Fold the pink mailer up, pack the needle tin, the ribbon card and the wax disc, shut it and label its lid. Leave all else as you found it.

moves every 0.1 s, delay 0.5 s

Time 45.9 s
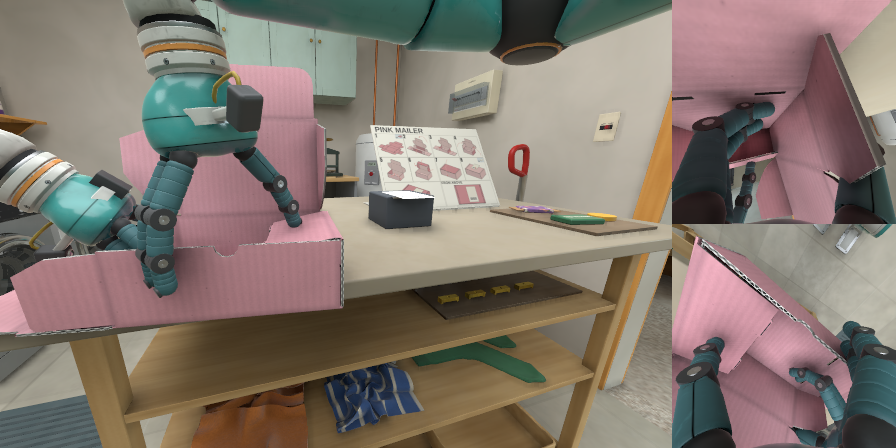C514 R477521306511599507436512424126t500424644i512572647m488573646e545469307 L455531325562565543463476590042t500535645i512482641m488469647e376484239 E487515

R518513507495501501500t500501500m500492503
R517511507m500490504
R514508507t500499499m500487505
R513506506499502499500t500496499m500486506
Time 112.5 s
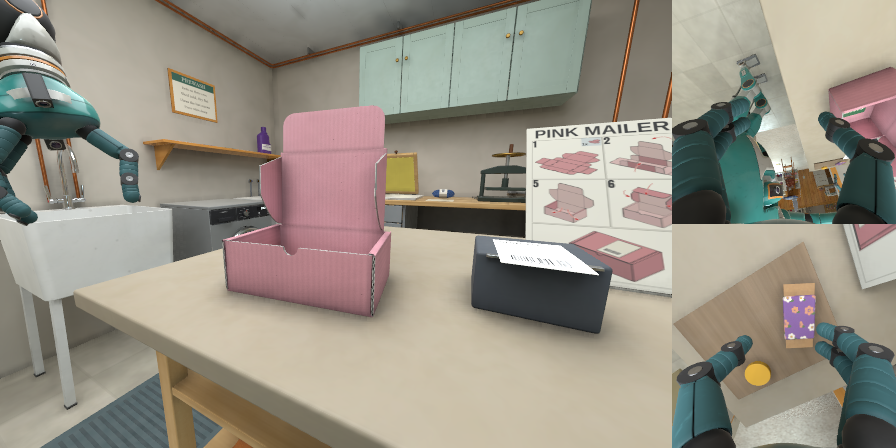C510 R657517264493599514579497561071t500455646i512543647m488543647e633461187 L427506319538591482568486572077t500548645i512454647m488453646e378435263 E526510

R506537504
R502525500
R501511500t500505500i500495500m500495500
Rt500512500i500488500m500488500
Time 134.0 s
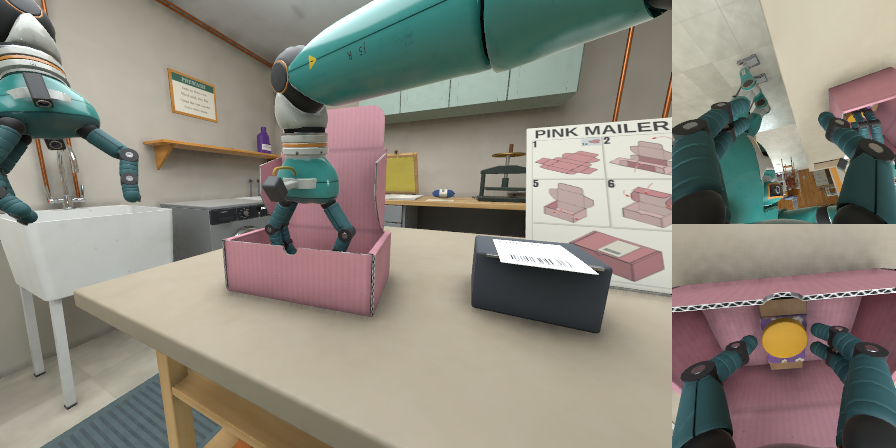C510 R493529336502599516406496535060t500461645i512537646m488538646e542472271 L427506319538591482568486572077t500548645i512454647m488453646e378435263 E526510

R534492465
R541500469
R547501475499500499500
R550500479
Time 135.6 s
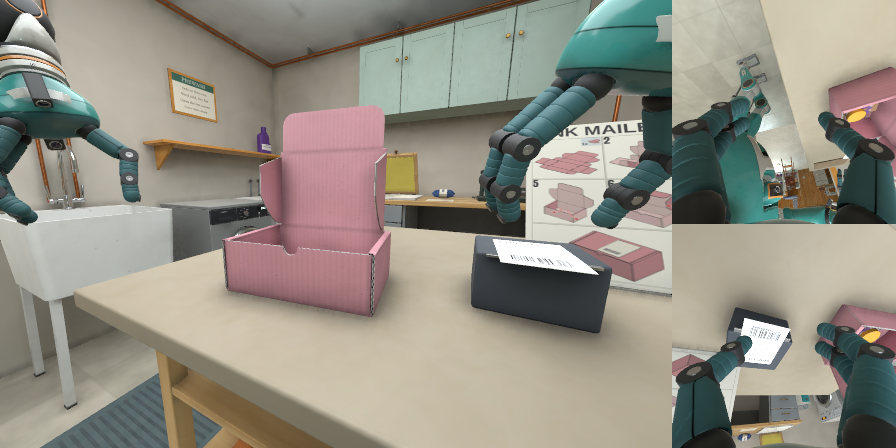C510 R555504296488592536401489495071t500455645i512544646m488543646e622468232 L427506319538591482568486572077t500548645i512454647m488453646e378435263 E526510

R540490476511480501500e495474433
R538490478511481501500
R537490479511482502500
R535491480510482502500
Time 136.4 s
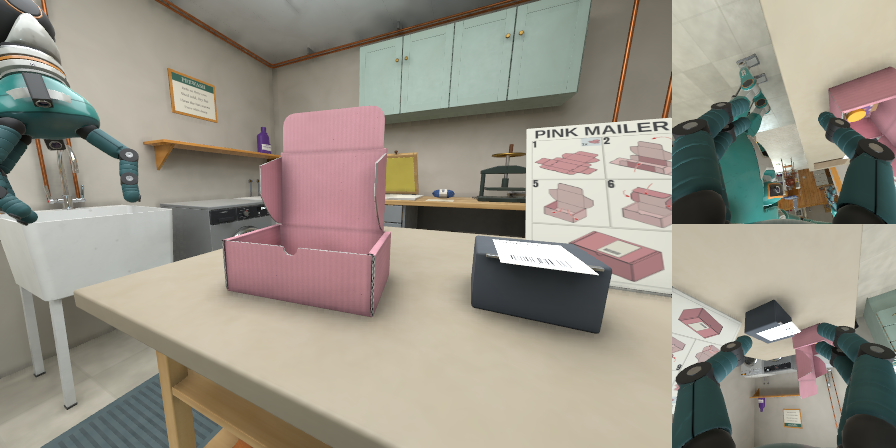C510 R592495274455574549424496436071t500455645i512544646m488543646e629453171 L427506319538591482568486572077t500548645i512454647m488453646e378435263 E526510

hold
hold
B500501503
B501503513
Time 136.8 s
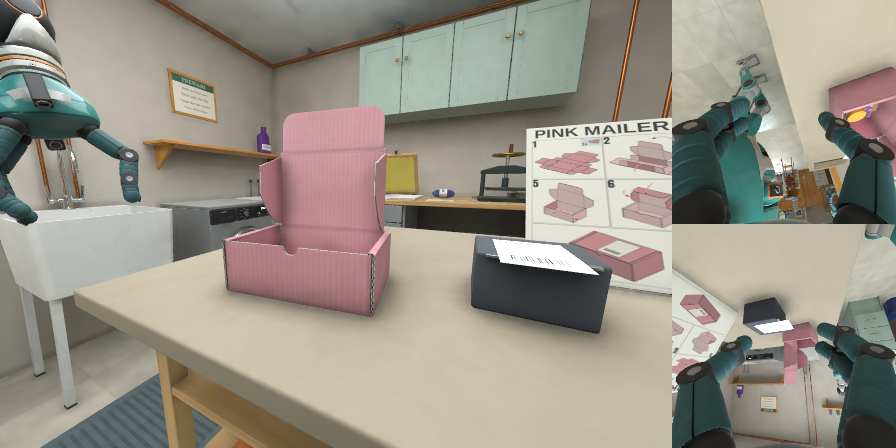C510 R598493270449571549431500428071t500455645i512544646m488543646e626448167 L427506319538591482568486572077t500548645i512454647m488453646e378435263 E526510

B502506528
B503510543
B503513555
B504515564
B504516567
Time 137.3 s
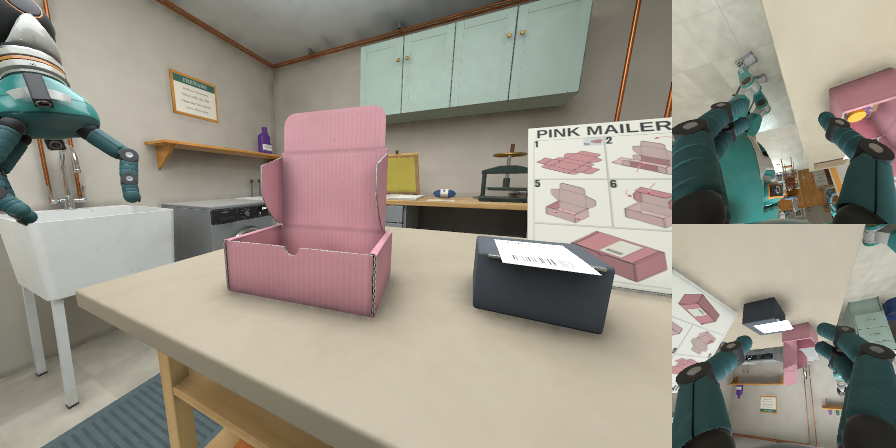C510 R598493270449571549431500427071t500455645i512544646m488543646e626448167 L427506319538591482568486572077t500548645i512454647m488453646e378435263 E526510

B504516566
B503514560
B503512551
B502509538
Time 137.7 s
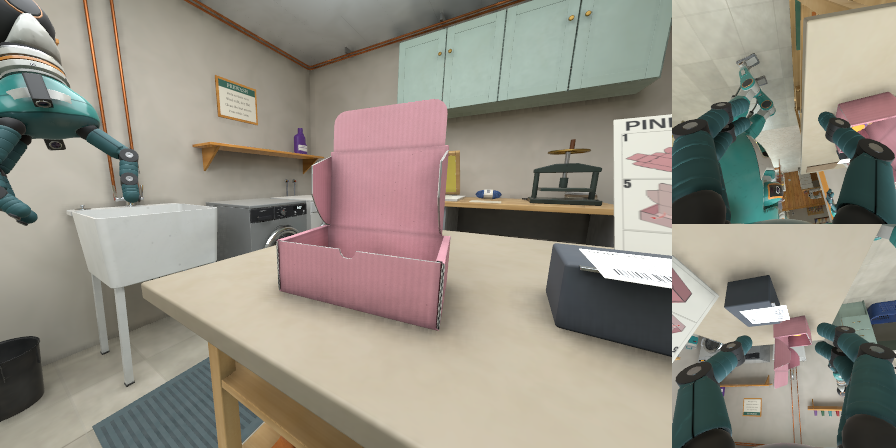C510 R598493270449571548431500427071t500455645i512544646m488543646e627449167 L427506319538591482568486572077t500548645i512454647m488453646e378435263 E526510

B501505522
hold
hold
hold
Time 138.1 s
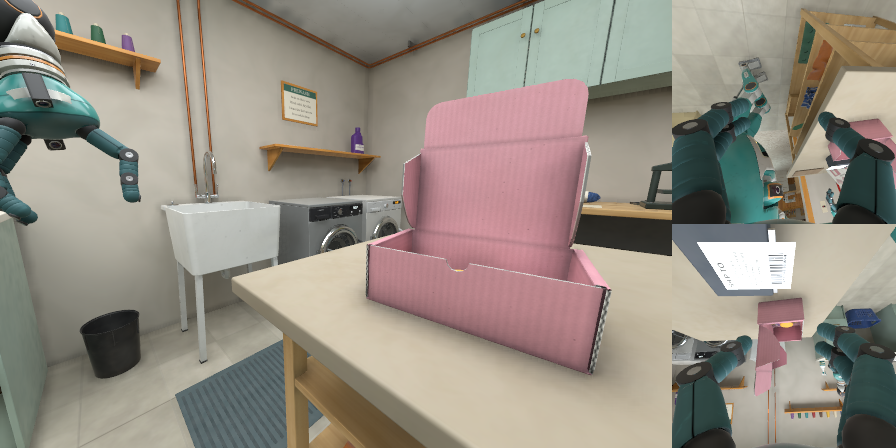C510 R598493270449571548431500427071t500455645i512544646m488543646e627449167 L427506319538591482568486572077t500548645i512454647m488453646e378435262 E526510

hold
hold
E495500
E474500
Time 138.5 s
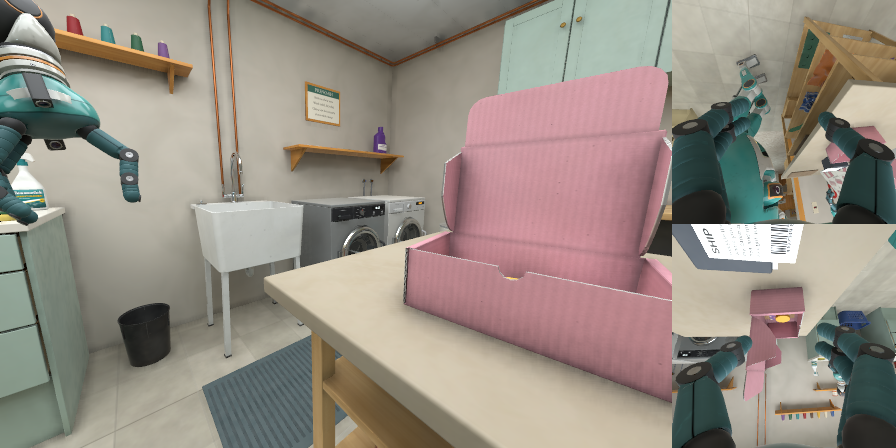C510 R598493270449571549431500427071t500455645i512544646m488543646e626448167 L427506319538591482568486572077t500548645i512454647m488453646e378435263 E526510

E443500
E415501
E403501
E412501
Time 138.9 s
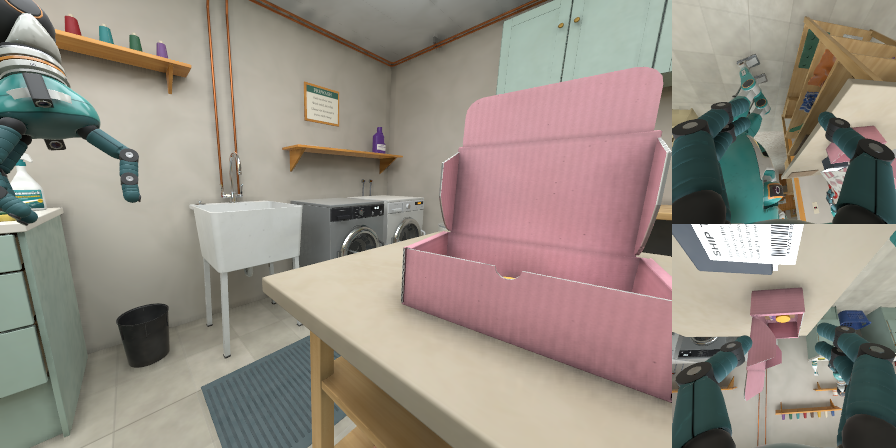C510 R598493271448571548431500427071t500455645i512544646m488543646e627448167 L427506319538591482568486572077t500548645i512454647m488453646e378435262 E525510

E440501
hold
hold
hold
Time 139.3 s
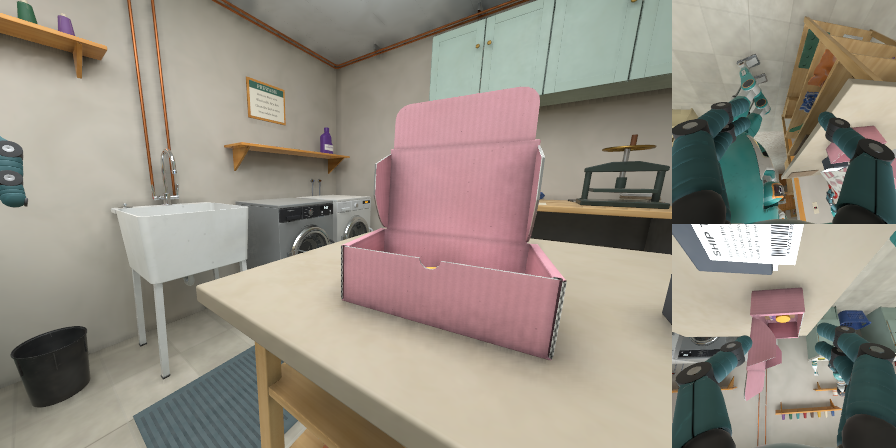C510 R579493297436571531457500410071t500455645i512544646m488543646e638448207 L401506292542591494543486589077t500548645i512454647m488453646e372435222 E508510

hold
hold
hold
R501499512 L515503516497499496500t500497500i500502500m500503500
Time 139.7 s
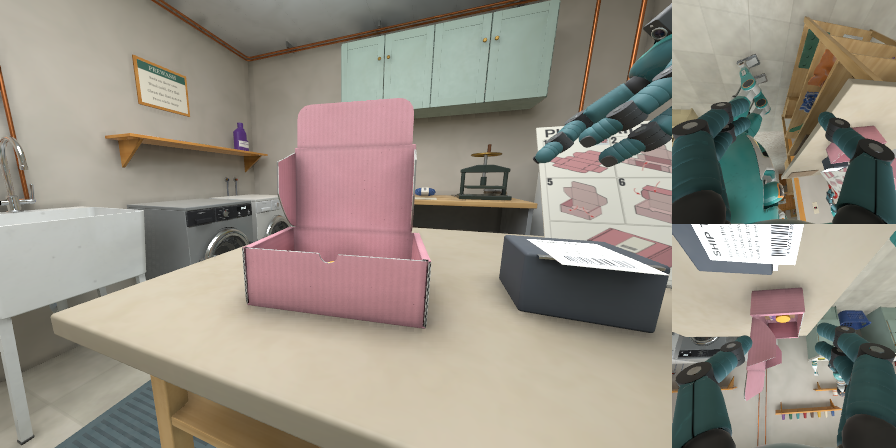C510 R562493311431571517476500403071t500455645i512544646m488543646e638448235 L389506269542591503524486596077t500548645i512454647m488453646e375435196 E496510

R502498525 L529506531494499492500
R502499531500499503500 L534508538493499490500t500489500i500508500m500508500
R502499530500499505500 L534507538494499490500t500497500i500502500m500502500
R502498527500498506500 L534507535494499490500t500489500i500508500m500509500
R502498527501498506500 L534507535494498490500t500503500i500499500m500499500
R502499529501498507500 L534507536494498490500t500503500
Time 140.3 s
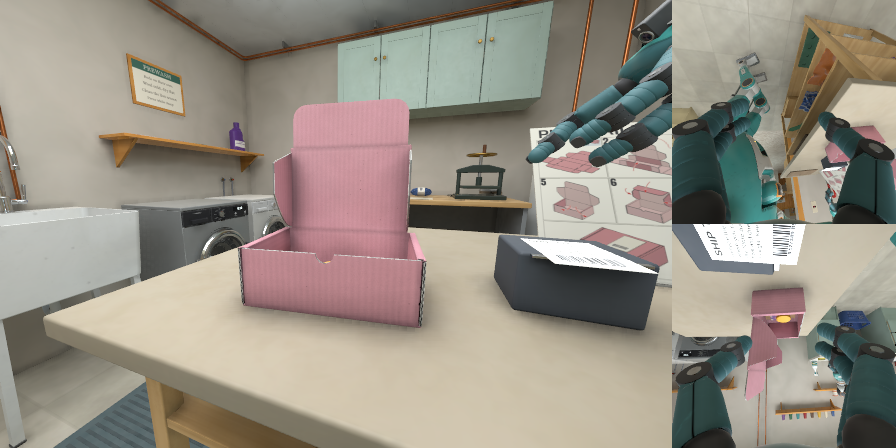C510 R562492315431571517476500403071t500455645i512544646m488543646e639455241 L394507274546589501522488597075t500547645i512455647m488455646e371440203 E496510

R501499529500498507500 L534507536494499490500
R498499529500498507500 L535507536493499490500e510527546
R494499528501498506500 L534507536493498490500e514525544
R490499526501498506500 L534507536494498490500
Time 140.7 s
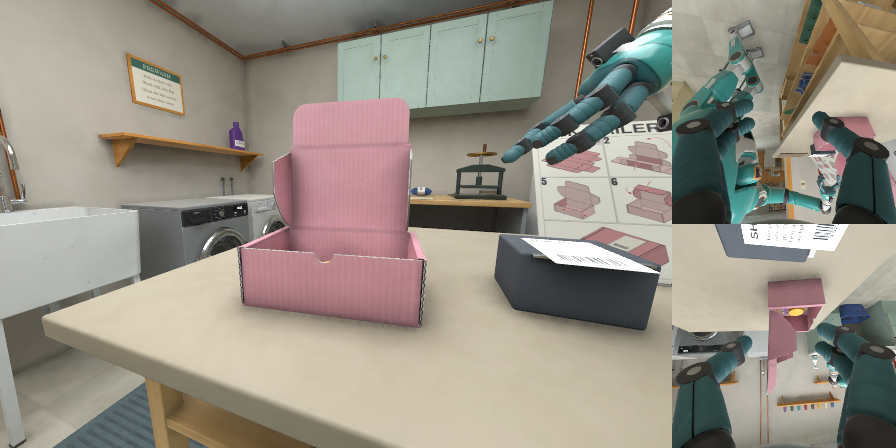C510 R563491329425565515479498402071t500455645i512544646m488543646e636467253 L411510292560579492519496598059t500538645i512461647m488461647e367455223 E496510

R486501524500498507500 L534509535494498490500
R483499521501498507500 L534507535494498491500
R480500518501498507500 L534508535494499491500
R477500515500498507500 L534508535494499490500
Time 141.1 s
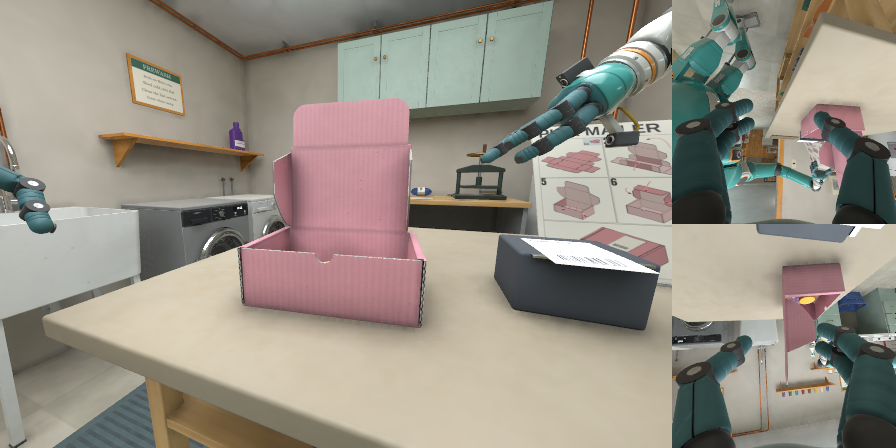C510 R562491340419557512483496402071t500455645i512544646m488543646e629475264 L425512305570570485518503598067t500543645i512458647m488458646e371468243 E496510

R475501513500498507500 L534508535494498490500
R474501511501498507500 L535507534495498492500
R473501509501498507500 L538508529497499495500
R473501508500498507500 L543509515499499498500
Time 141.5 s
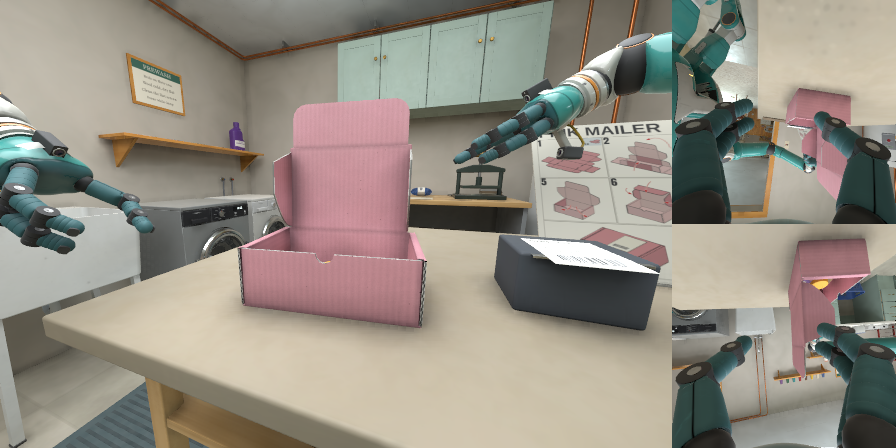C510 R556490350413549509487496401071t500455645i512544646m488543646e621480275 L440515321580557480517510598068t500543645i512458647m488458646e382479261 E496510

R473502508500498506500 L543509501
R473501508500498506500 L531506496
R473500508501499505500 L517502497
R473501509501499503500 L510501498
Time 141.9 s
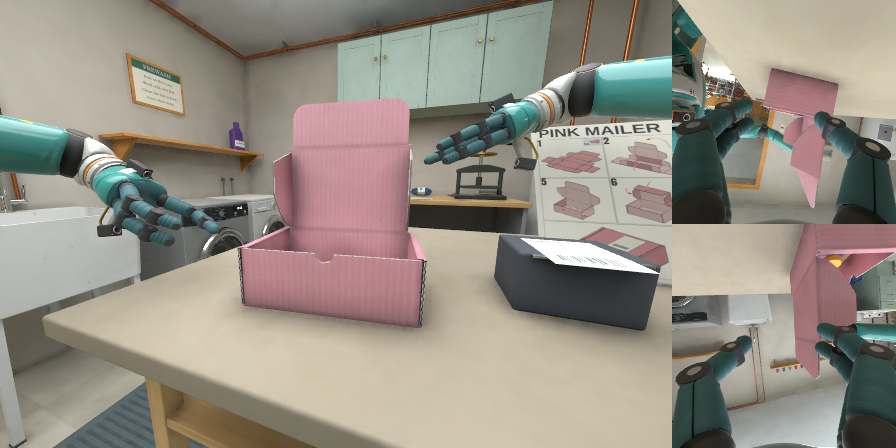C510 R542490356408538506492495400071t500455645i512544646m488543646e613485281 L458519337587544477517517597068t500543645i512458647m488458646e401486276 E496510

R475501508500500501500 L507503499
R484500505 L503510499
L501515499
L500514499
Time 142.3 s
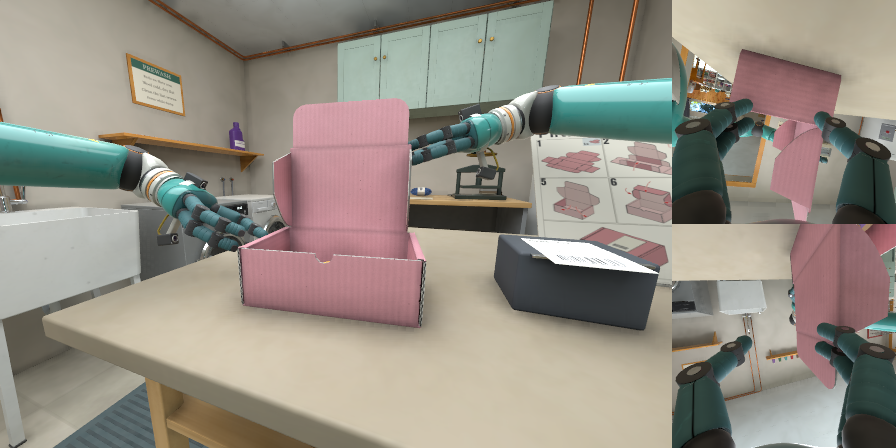C510 R532491359405530503495494400071t500455645i512544646m488543646e604488287 L472521337587543478517517597068t500543645i512458647m488458646e403489278 E496510

L499514499
hold
Li500501501m500501501
Lm500502501
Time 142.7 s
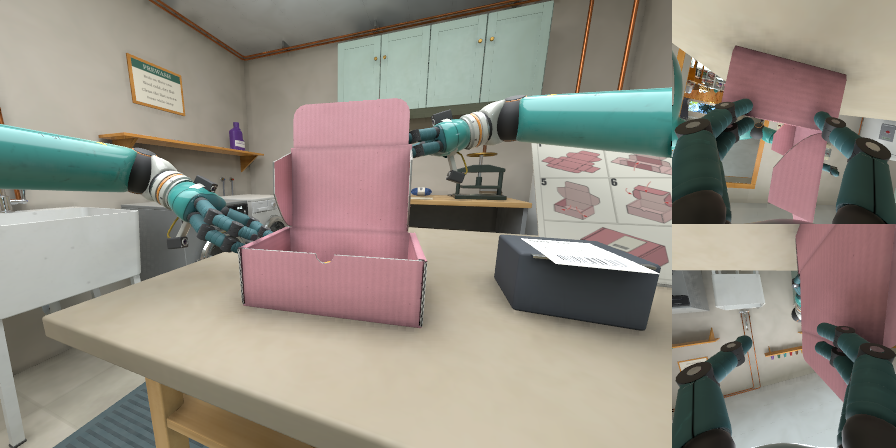C510 R523491362404528503496495400071t500455645i512544646m488543646e599488289 L474523337588542478516517597068t500543645i512458646m488458646e404490278 E496510

hold
Li500502501
R500499501
hold
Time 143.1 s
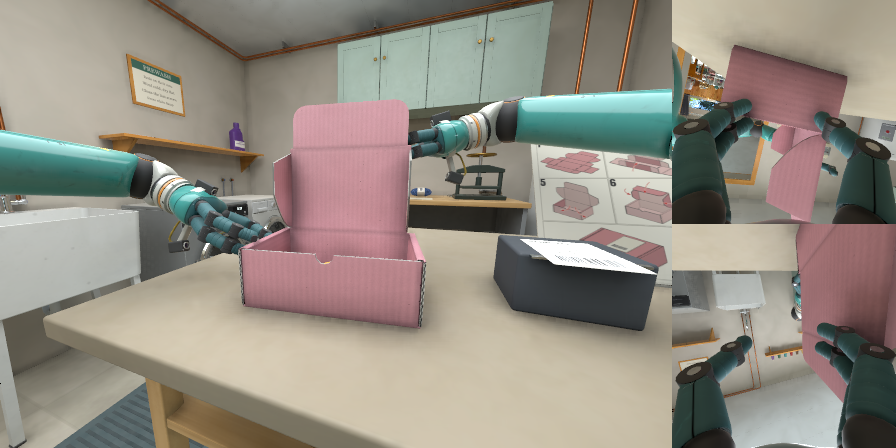C510 R523491362404528503495495400071t500455645i512544646m488543646e599488289 L474523337588541477517519597069t500543645i512457646m488457646e405490279 E496510

R500499501 Lm500503500
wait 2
R498500494
R495499485501499499500
R487498479505497496500
R477497475510495492500 Li500502501m500503501
R472499473512494490500
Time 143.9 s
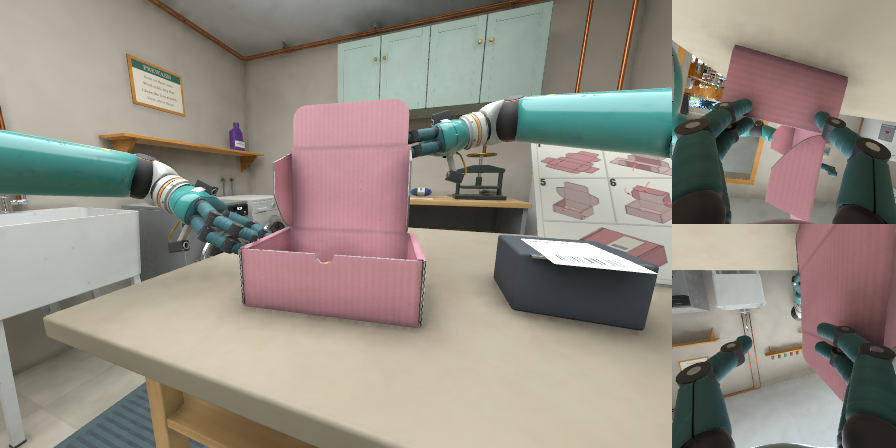C510 R523491362404528503495495400071t500455645i512544646m488543646e599488289 L474523337588541477517519597068t500543645i512458647m488457646e405490279 E496510

R472500473513495490500
R472501473513495490500 Lm500504500
R472502472513495490500 Li500502500
R472504472513496490500m500501500 Lm500507500
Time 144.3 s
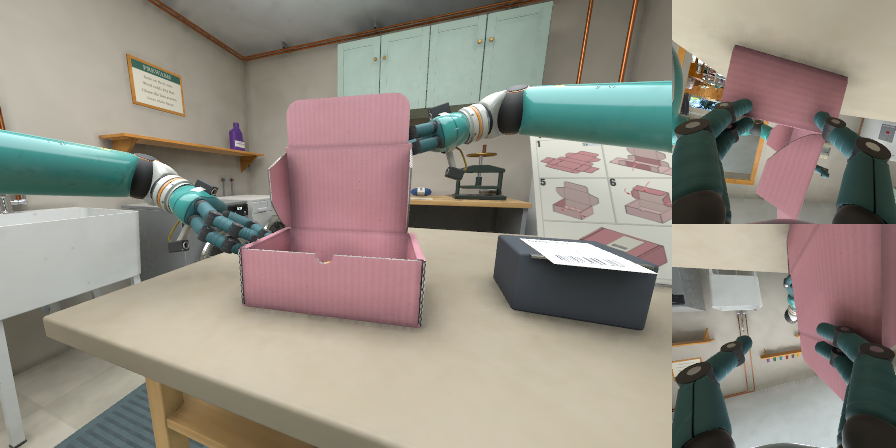C510 R518490353406534501500503400071t500455645i512543646m488543646e604488287 L474523337588541477517519597068t500543645i512458647m488457646e405490279 E496510

R473505472513497490500 Li500499499
R475508472513497490500m500502500 Lm500508500
R476512472513496490500 Lm500509500
R477515472512496491500m500501500 Lm500510500
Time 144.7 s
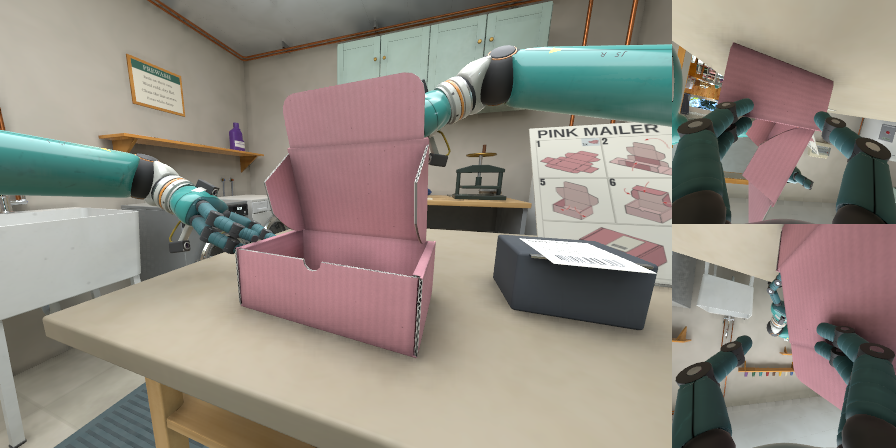C510 R506491340412548502510522403071t500455645i512544646m488543646e606484286 L475523337588541477517519597069t500543645i512459647m488455647e405491279 E496510

R479518473511497491500i500504500
R484525477508500492500 Lm500511500
R488531482506502493500
R490534484506503493500i500505501 Lm500512499
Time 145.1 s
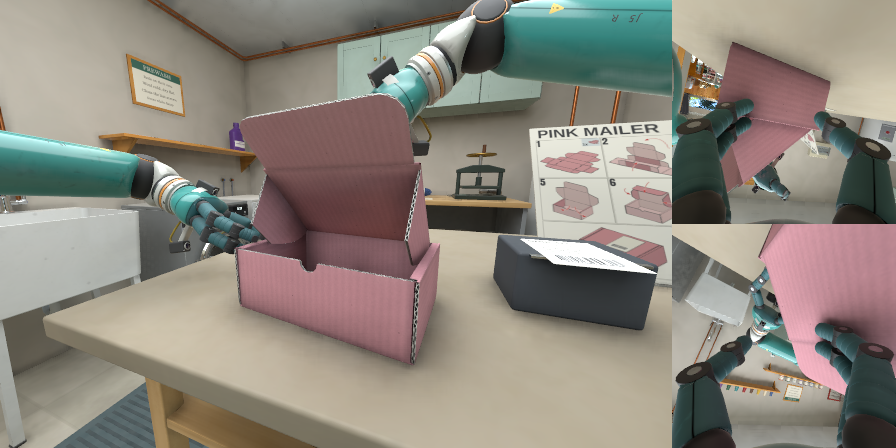C510 R495494327420560509520540410071t500455645i512542646m488544646e605479288 L475523337588541477517519597069t500543645i512459647m488455647e405491279 E496510

R491533485505504493500
R495526492504506494500 Lm500513499
R499523502504508494500i500509501
R500522511503508494500i500516503 Lm500513500
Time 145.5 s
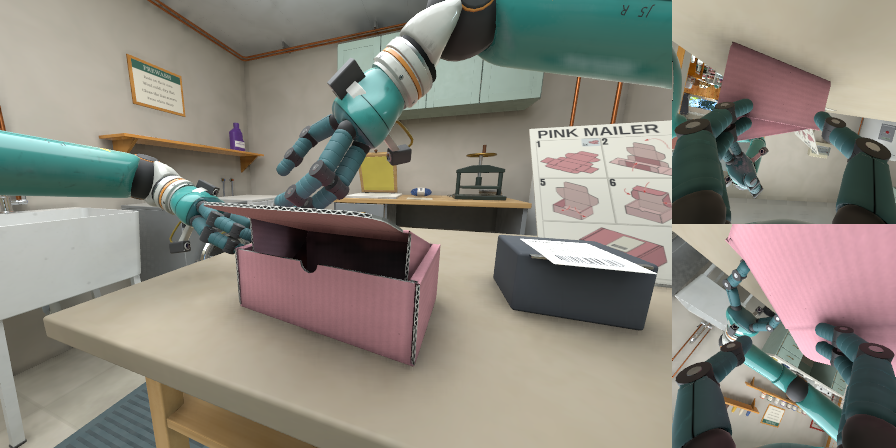C510 R488505317428567517526549417071t500455645i512542646m488544646e602478290 L475523337588541477516519597069t500543645i512458646m488455647e405491279 E496510

R502523516502508494500i500520504
R503523517i500523504 Li500498500
Ri500526504 Li500497501
Ri500528504
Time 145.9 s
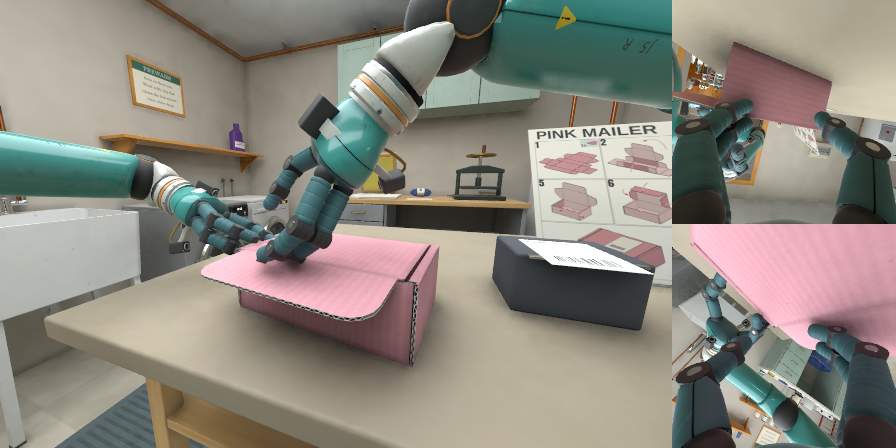C510 R486513312436571527524553419066t500455645i512531643m488544646e598480292 L475523337588541477516518597068t500543645i512459646m488457646e405491279 E496510

Ri500530504
R504522515502503499500i500532504
R505519514503508499500i500532504 Li500496500
R506515512503512500500i500532504 Lm500510499
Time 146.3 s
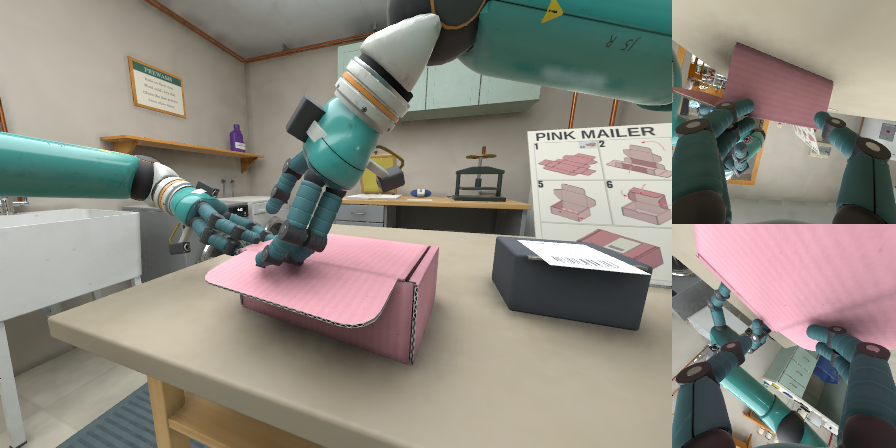C510 R486513313440574531522552417066t500455645i512532642m488544646e595480294 L475523337588541477517518597067t500543645i512460646m488459647e405491280 E496510

R506512511503514501500e498508500
R506510509502514501500i500531501
R505508507502514501500 Lm500512499
R505505504502513501500i500529499
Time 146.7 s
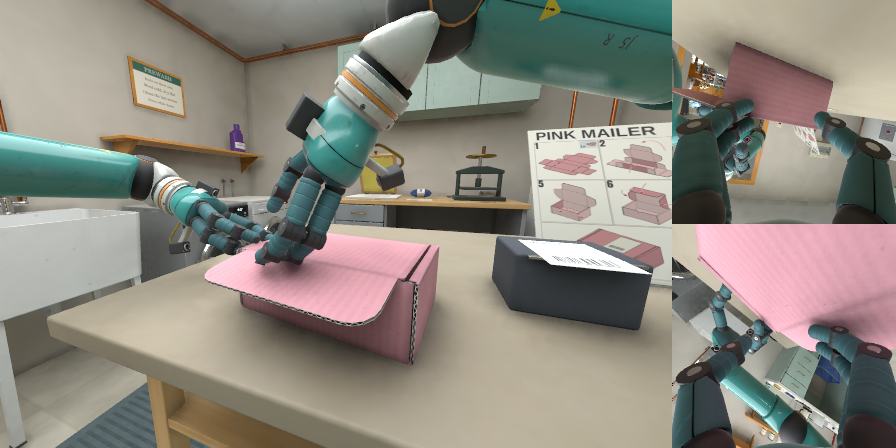C510 R486513313442574534517552416067t500455645i512535644m488544646e595480294 L475523337588541477517518597067t500543645i512459647m488458647e405491280 E496510

R503498503501506501500i500528498 Li500498501
R500491502500499502500 Lm500514499
R495489499499495502500
R491490496498494503500 Li500499501m500515499
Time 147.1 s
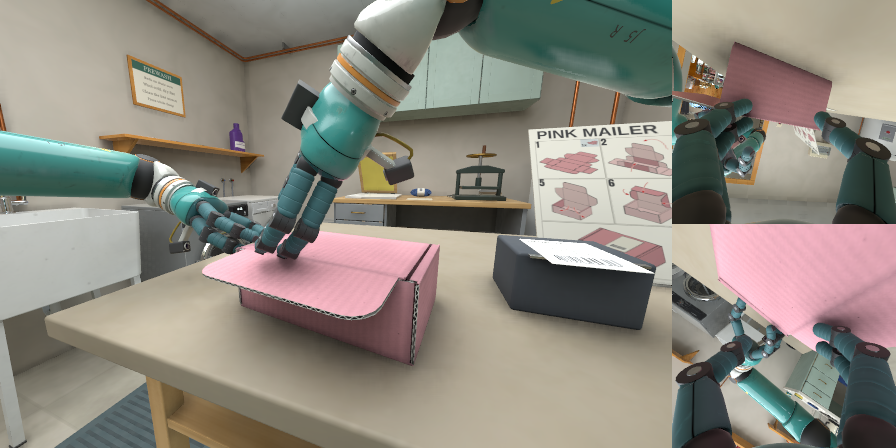C510 R488510314448572546499554416070t500455645i512541647m488544646e592480294 L475523337588541477517519597069t500543645i512457646m488456647e405491279 E496510

R488494493498494503500i500499499
R487500491498494502500i500493500 Li500499500m500515498
R491510494i500489500 L498513501502500502500m500516498
R496518498500499499500i500489501e498508500 Li500499500
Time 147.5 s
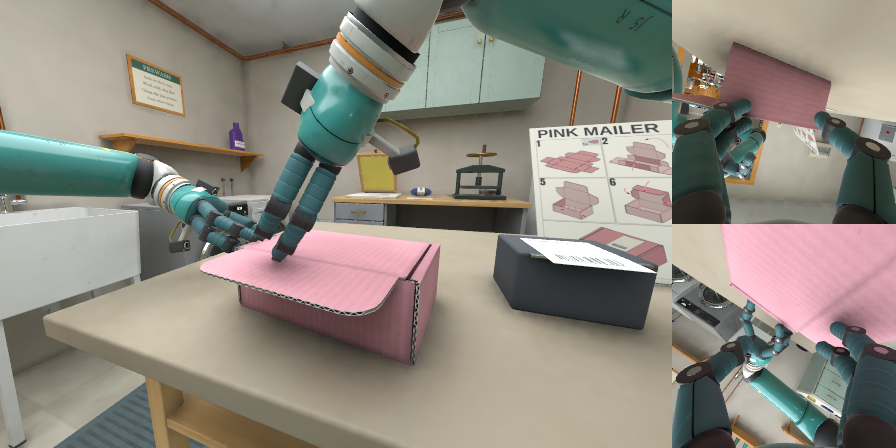C510 R488506314447570547495553415082t500455645i512565646m488544646e592479294 L475523337588541477517519597070t500543645i512457647m488456647e405490279 E496510

R498521501i500488501e500508499 Li500499500m500516498
R500522502501499498500i500488501
R503520505501499496500i500489500 L497513501i500500501m500517498
R506518508502498495500i500490500
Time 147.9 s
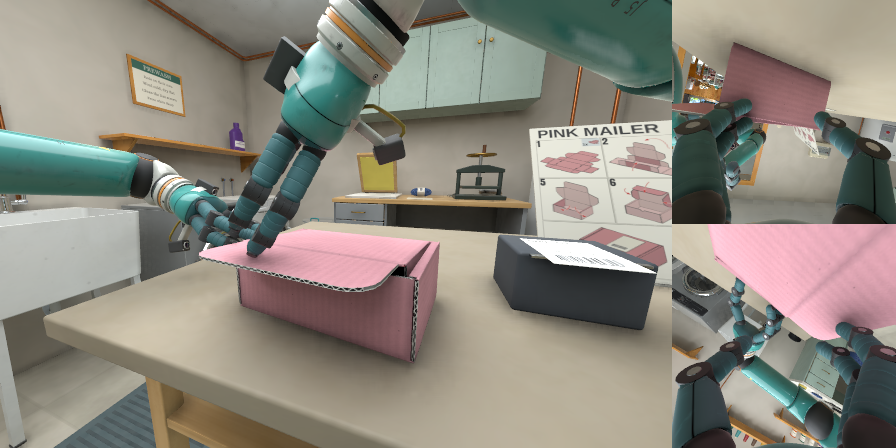C510 R483506310441570541500551414080t500455645i512560646m488544646e590480295 L475523337588541477517519597069t500543645i512457647m488456647e405490279 E496510

R509514511503495495500i500491500
R510512514503493495500 Lm500516498
R511510516502491496500i500493501
R511507516501490497500
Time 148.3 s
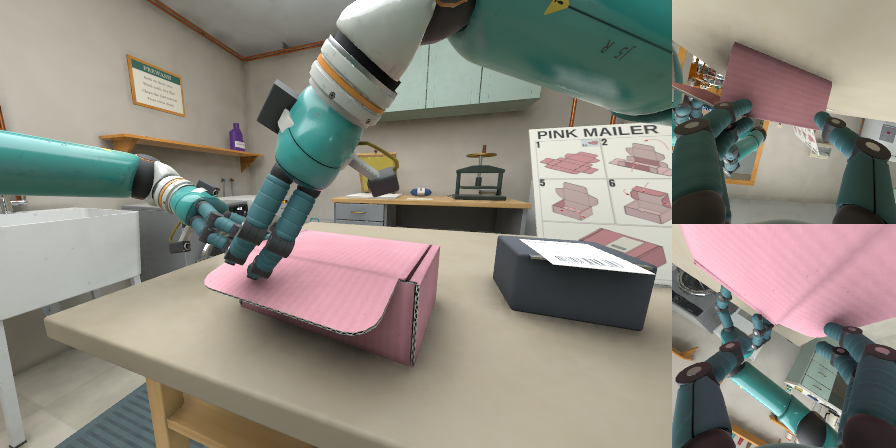C510 R483514310443571541503551414075t500455645i512549646m488544646e590483295 L475523337588541477517519597068t500543645i512458646m488457647e405491279 E496510

R508504512501493498500 Li500497500
R504503508i500497501 Li500496500m500512499
Li500495500
Ri500498501 Lm500511500
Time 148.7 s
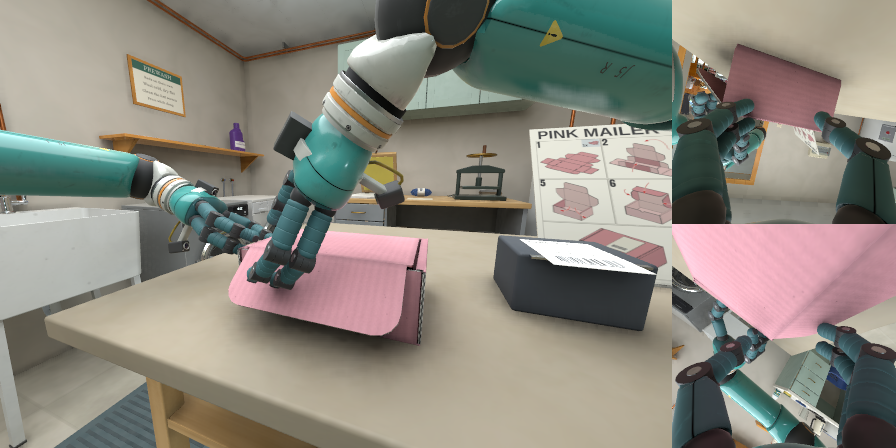C510 R486518313443573536515553417072t500455645i512543646m488544646e594483293 L475523337588541477517519597066t500543645i512460647m488460646e405491279 E496510

Li500495500m500510500
R501503507501500500500i500499501
R500503509501499500500 Lm500509500
R500503509 Lm500508501
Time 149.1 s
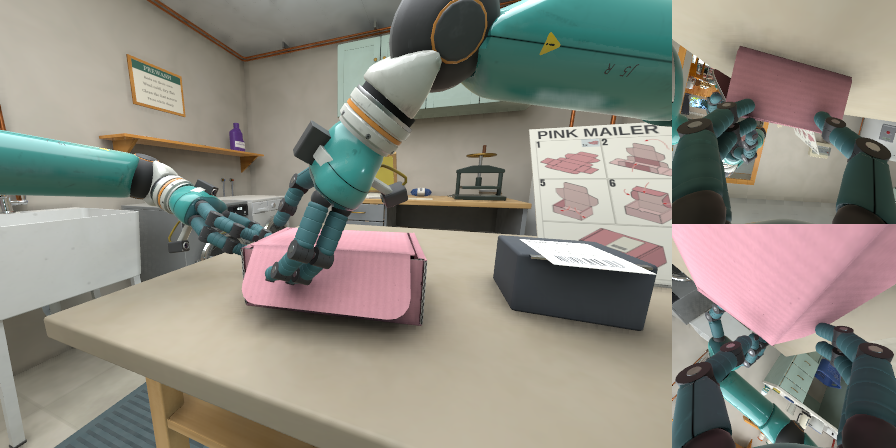C510 R488518315442574533521553418071t500455645i512542647m488544646e596482292 L475523337588541477517519597066t500543645i512459647m488461646e405490279 E496510

R501502508i500498500
R502496508501500500500 Lm500507501
R502488510i500496500 Li500501500m500506501
R503483512i500494500e501486501 Li500502500m500506501
R503482512i500493500 Li500503500m500505501
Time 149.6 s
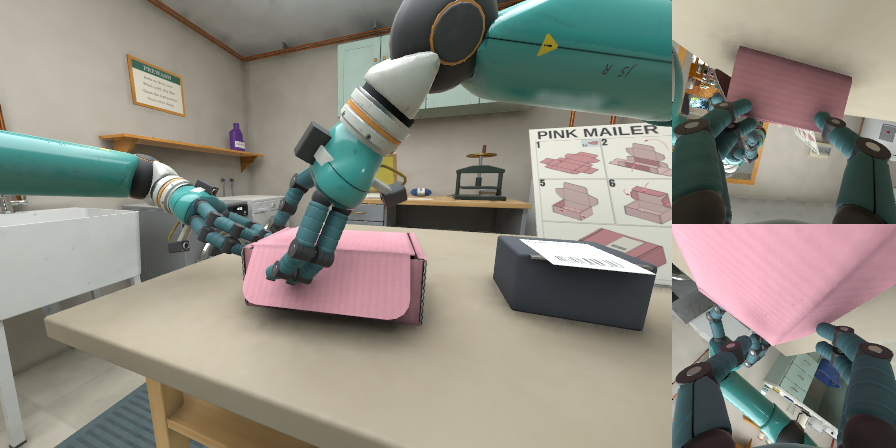C510 R487518316441574532522553418073t500455645i512545647m488544646e596481292 L474523337588541477517519597067t500543645i512457646m488461646e405491279 E496510

R502482512i500492500
R502482511 Lm500505501
R502484511 Lm500504501
R503486513i500499500
